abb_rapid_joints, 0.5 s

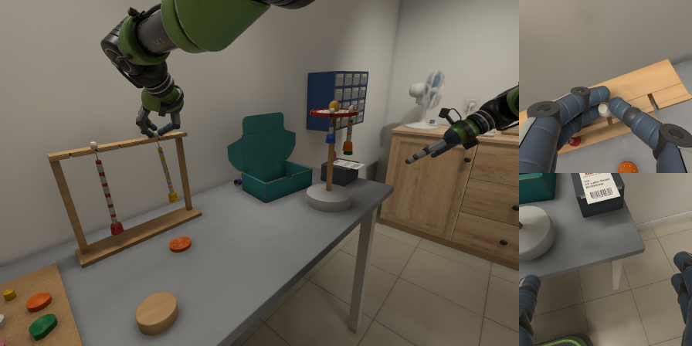R joints 73 -15 97 53 -103 13, 329 -440 168, 70 -13 -70, -19 -98 0, 126, tips 0 -75 146, 12 74 147, -12 74 147. L joints 2 39 49 41 -70 39, 822 168 290, 71 -3 -71, -33 -90 -29, 3, tips 0 12 145, 12 -4 145, -12 -12 147. Torso joints 824. Base. Camera 171 430 396, 67 -66 -35, -71 -70 -4
T_ROB_R: MoveAbsJ [73.1,-15.3,96.6,53.5,-103.4,12.9], vmax, fine, tool0;
T_ROB_R: g_MoveTo 126.1;
T_ROB_R: Set_thumb [0.0,-74.9,145.6];
T_ROB_R: Set_index [11.5,73.6,146.7];
T_ROB_R: Set_middle [-11.5,73.7,146.7];
T_ROB_L: MoveAbsJ [1.7,38.9,49.1,40.7,-70.3,38.9], vmax, fine, tool0;
T_ROB_L: g_MoveTo 2.7;
T_ROB_L: Set_thumb [0.0,11.5,144.7];
T_ROB_L: Set_index [11.5,-4.4,144.8];
T_ROB_L: Set_middle [-11.5,-12.1,147.2];
Set_torso [824.4];
Set_base [0.0,0.0,0.0];

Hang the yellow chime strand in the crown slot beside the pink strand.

T_ROB_R: MoveAbsJ [73.2,-15.3,96.6,53.5,-103.5,12.8], vmax, fine, tool0;
T_ROB_L: MoveAbsJ [1.7,36.2,55.6,39.9,-73.2,41.5], vmax, fine, tool0;
T_ROB_L: g_MoveTo 0.0;
T_ROB_L: Set_thumb [0.0,6.8,142.9];
T_ROB_L: Set_index [11.5,-4.4,144.7];
T_ROB_L: Set_middle [-11.5,-4.7,144.8];
Set_base [0.0,-0.1,0.0];
